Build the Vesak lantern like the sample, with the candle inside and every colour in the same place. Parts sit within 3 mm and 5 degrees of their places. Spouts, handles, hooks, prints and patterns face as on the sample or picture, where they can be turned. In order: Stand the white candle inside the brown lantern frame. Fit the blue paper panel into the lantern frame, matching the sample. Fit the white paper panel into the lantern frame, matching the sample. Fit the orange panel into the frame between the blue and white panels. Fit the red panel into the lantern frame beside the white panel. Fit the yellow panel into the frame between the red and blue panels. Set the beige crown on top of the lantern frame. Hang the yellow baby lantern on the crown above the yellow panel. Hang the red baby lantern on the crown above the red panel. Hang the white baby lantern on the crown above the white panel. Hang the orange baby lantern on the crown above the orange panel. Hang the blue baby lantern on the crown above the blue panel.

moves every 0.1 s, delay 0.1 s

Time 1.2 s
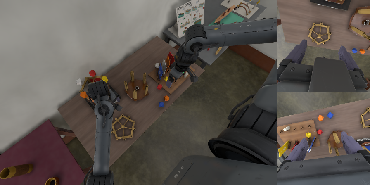C566 R553656339500600500427500432094e618557324 L462665303500600500573500568094e466638218

hold
B499497504
B496490515
B492480529
B488470543
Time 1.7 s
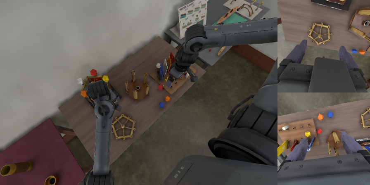C566 R552656341500600500429500430094e618557327 L462665302500600500571500570094e468638217

B485462554
B483456563
B482452569
B482450572
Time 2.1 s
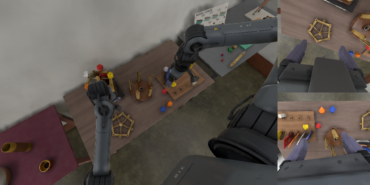C566 R551653341500600500432500427094e617553331 L463661298500600500568500573094e472635214

B482450571
B483453567
B485458560
B487465551
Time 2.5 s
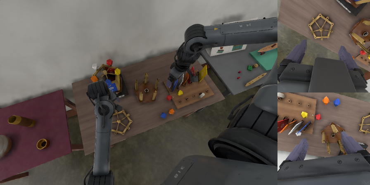C566 R549655340500600500430500429094e614556329 L460664300500600500570500572094e467638215

B490474539
B493484525
B497493510
hold
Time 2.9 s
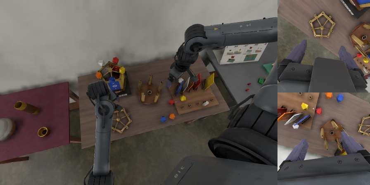C567 R553656335500600500428500431094e618557321 L462665297500600500572500569094e466638213

hold
hold
hold
hold
hold
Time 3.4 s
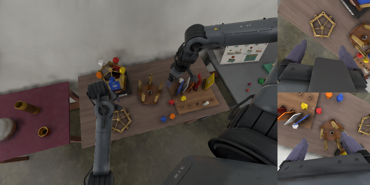C567 R553656335500600500427500431094e618557320 L462664298500600500572500569094e466638213

R500499500500499500500
R500496500500498500500e498493500
R501494500500497500500e496487500
R503491500500495499500e497483499
R505489499500495499500e497480497
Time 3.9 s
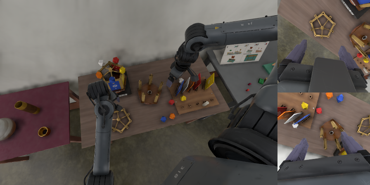C567 R553654335500600500430500428094e617552320 L462664298500600500572500569094e466638213

R507486500500495499500e499476494
R511484501500495499500e500472491
R514483500500495499500e502471488
R518482500500496498500e504471485
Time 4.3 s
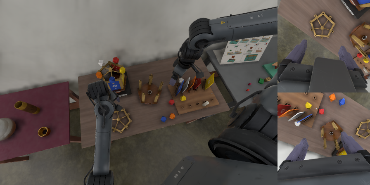C567 R557648335502600500436501423094e617540316 L462664298500600500572500569094e466638213

R520482499e506472481
R520483498e509473478
R520484497500500501500e510477476
R519485496500501501500e510481476
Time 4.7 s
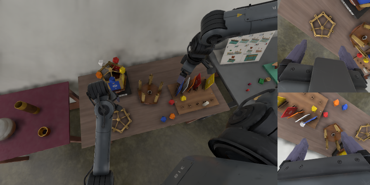C567 R565640334503600501438502421094e621529307 L462664297500600500572500569094e466638213

R517488496500502501500e509485478
R514491496499501501500e508489482
R510493496499501501500e507493486
R506496498500501501500
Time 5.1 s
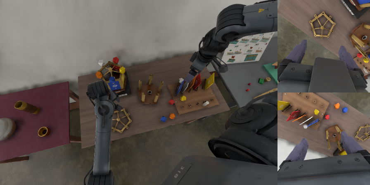C567 R572635332501600500437500422094e624524299 L462664297500600500572500569094e466638213

R503498499
hold
hold
R500501500500500500460 L499500499
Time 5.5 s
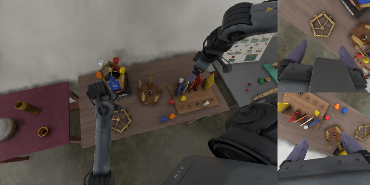C567 R573634332500600500436500423094e625523297 L462664298500600500572500569094e466638213

R504505499500500500460 L496502496500499500500
R508511499500499500460 L491504491500497500500
R516521498500498500460 L483507482500494500500
R523530496500498500470 L475510475500491500500
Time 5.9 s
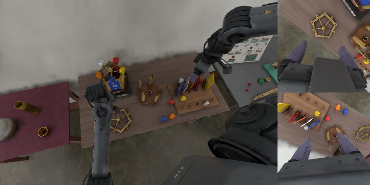C567 R577639331500600500438500422061e626524297 L457666293500600500569500573094e464640209

R528535495500498500500 L469512468500489500500
R530538496500497500500 L467513466500489500500
R531539496500497500500 L466514465500488500500
R532539495500497500500 L466514465500488500500
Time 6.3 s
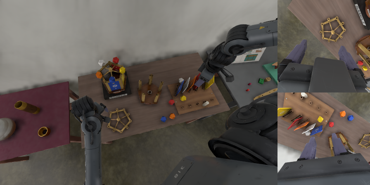C567 R590656330500600499441499420045e628529299 L443672279500600501555499583094e460645196

R532539495500497500500 L467514464499488500500
R532539496501497500500 L468513464499488500500
R531539496501497500500 L469513463500488501500
R531539495500497500500 L470513461500489501500
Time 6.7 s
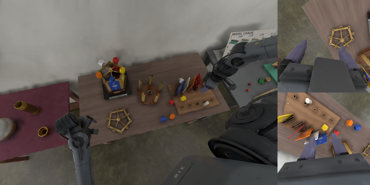C567 R604673328500600500444500417045e629537303 L429677263500600500539500592094e458648182

R531539494500497500500 L472512460500489500500
R531539496500497500500 L473512459500489500500
R531539496500497499500 L475512458499489500500
R531539495500497499500 L476511457499489500500
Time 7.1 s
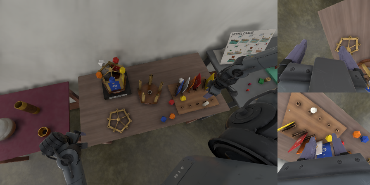C567 R618691326500600499449499414045e629548308 L417683244500600500523500597094e460650170

R531539495501497500500 L477510457500489500500
R531539496501497500500 L479511455500489501500
R527538496500497500500 L481510454500489501500
R521536497500498500500 L482510454499490500500
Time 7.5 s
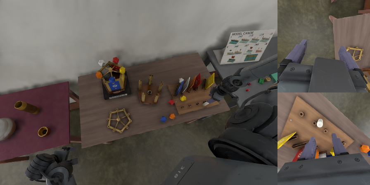C567 R631708324500600499453499412045e629563311 L408687224500600501506499600094e465650160

R513527498 L483509454499490500500
R505517500 L485509454500490500500
R502508500 L487508456500490500500
L488507461499491500500
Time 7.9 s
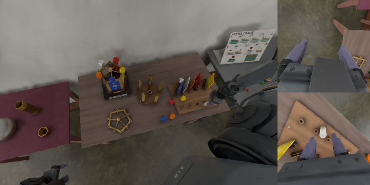C567 R634717323500600500453499412045e628572312 L401691204500600501491499600094e472650155

L491505472499494501500
L494503483500497501500
L498502493
hold
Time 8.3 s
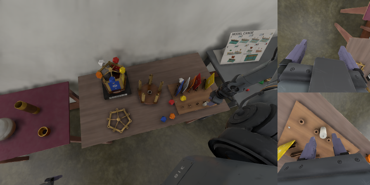C567 R634717323500600500453500412045e628572312 L398693196500600501485499599094e474650154

L500500500
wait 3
L499500501
hold
hold
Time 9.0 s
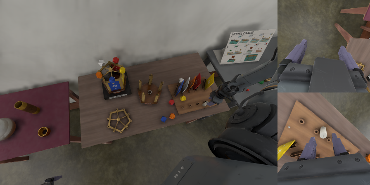C567 R634717323500600500453500412045e628572312 L398693196500600500485500599094e474650154

hold
R500506500
R500514500500499500500
R500519500
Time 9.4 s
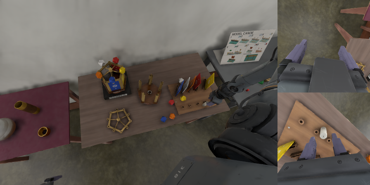C567 R634720323500600500454500411045e628575312 L398693196500600500485500599094e474650154

R500521500 L500500500
R500519500
R500516500
R500509501
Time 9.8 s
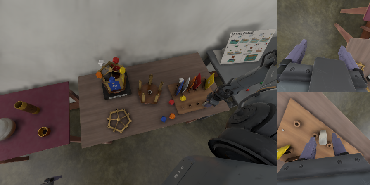C567 R634728323500600499454499411045e626583312 L398693196500600500485500599094e474650154

hold
hold
R501499500500500500474
hold
R500500500
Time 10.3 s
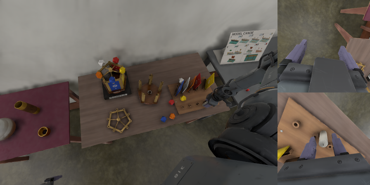C567 R634728323500600500454500411045e626584312 L398693196500600500485500599094e474650154

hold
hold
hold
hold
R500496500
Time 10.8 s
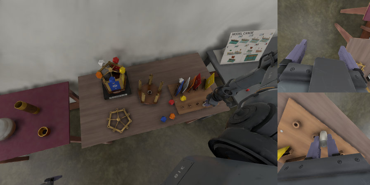C567 R634728323500600499454499411022e626584312 L398693196500600500485500599094e474650154

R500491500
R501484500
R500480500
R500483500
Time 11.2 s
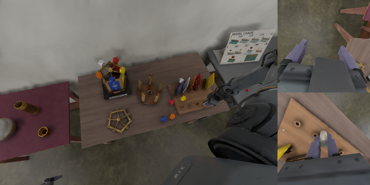C567 R634723323500600500454500411023e627577312 L398693196500600500485500599094e474650154

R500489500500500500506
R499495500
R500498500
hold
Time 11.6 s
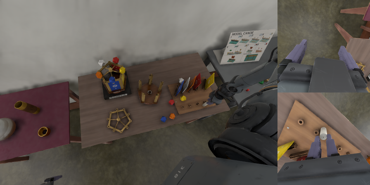C567 R634719323500600500454500411019e628574312 L398693196500600500485500599094e474650154

hold
R500500500500500500527
hold
hold
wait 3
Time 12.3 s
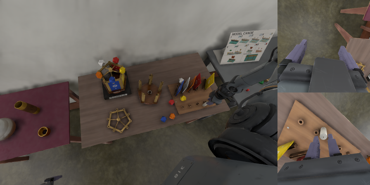C567 R634719323500600500454500411040e628574312 L398693196500600500485500599094e474650154

hold
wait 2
R500503500
R500508500
R500513500
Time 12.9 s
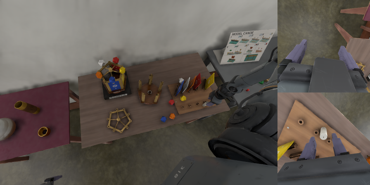C567 R634720323500600500454500411046e627576312 L398693196500600500485500599094e474650154

R501517500
R500517500
R500514500
R501509500
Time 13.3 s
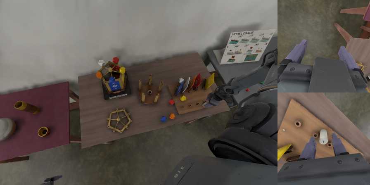C567 R634727323500600500454500411046e626583312 L398693196500600500485500599094e474650154

hold
hold
R500499500500501500472
hold
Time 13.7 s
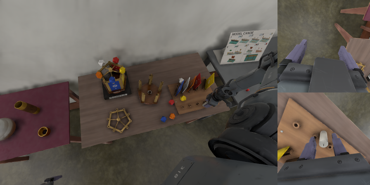C567 R635729323500600500454500411046e626584311 L398693196500600500485500599094e474650154

R500500500
hold
hold
hold
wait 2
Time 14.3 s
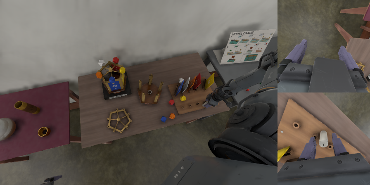C567 R635729323500600500453500412036e626584311 L398693196500600500485500599094e474650154

hold
hold
R500499500
R500496500500500500495
R500491501
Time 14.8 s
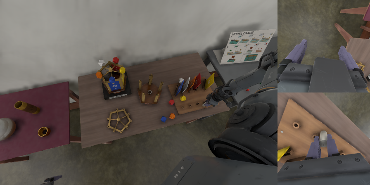C567 R634728323500600500453500412022e626583312 L398693196500600500485500599094e474650154

R500484501
R500480500
R500483500
R500489500
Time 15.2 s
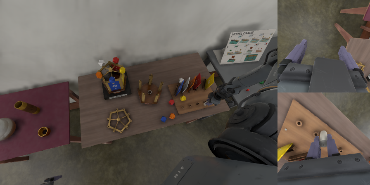C567 R635721323500600500453500412022e628576312 L398693196500600500485500599094e474650154

R500495500
R500498500
hold
hold
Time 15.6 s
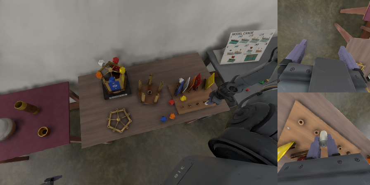C567 R635719323500600500453500412022e628574312 L398693196500600500485500599094e474650154

R499494500500499500500
R497487501
R492477504500497500500
R483469506500494500500
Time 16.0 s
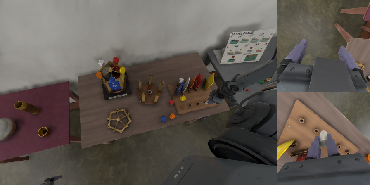C567 R633713324500600500455500411022e628569312 L398693196500600500485500599094e474650154

R473467510500490500500
R465470512500487500500
R460474513500486500500
R457478514500485500500
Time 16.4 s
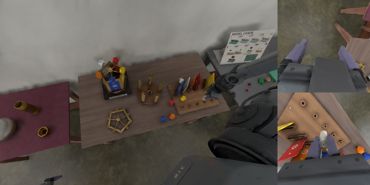C567 R618700329500600500472500404022e628557311 L398693196500600500485500599094e474650154

R455482515500484500500
R455484516500484500500
R454486516499484500500
R454486516499484500500
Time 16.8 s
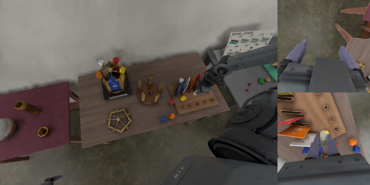C567 R599693336500600500496500400022e628558312 L398693196500600500485500599094e474650154

R454486515500484500500
R455486515500485500500
R454486516500485500500
R454485516500484500500
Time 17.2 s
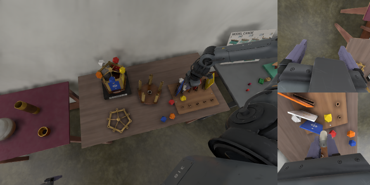C567 R578686342500600500520500402022e625566315 L398693196500600500485500599094e474650154

R455486516500484500500
R455487516500484500500
R454487515500484500500
R454488515500484500500e472531515
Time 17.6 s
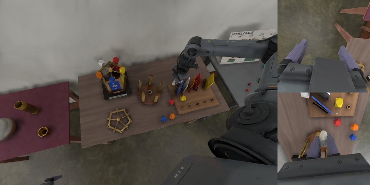C567 R558680349500600500544500410022e618580320 L398693196500600500485500599094e474650154

R457492515500485500500
R463496513500487500500
R475502508500491500500e477511510
R486505505500495500500
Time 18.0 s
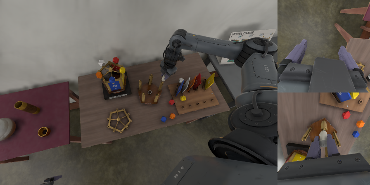C567 R542678354500600500560500420022e606589325 L398693196499600500485500599094e474650154

R495504502
R499502500
R500501500501500500500
hold
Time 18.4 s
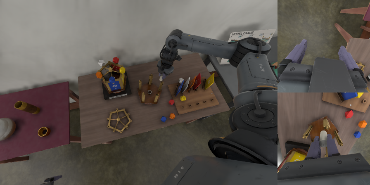C567 R541679355500600500562500421022e604590326 L398693196500600500485500599094e474650154

hold
R497499498500498500500
R492498496500494500500e495498503
R484496493499490500500e489498506
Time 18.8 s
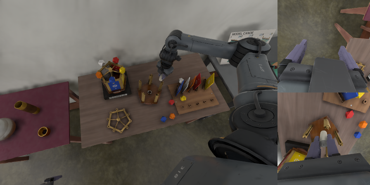C567 R539679354500600500565500424022e603590326 L398693196500600500485500599094e474650154

R478495492499487500500e485498508
R476495490500485500500e483499508
R476496490500484500500e481499508
R477502490500485500500e481500507
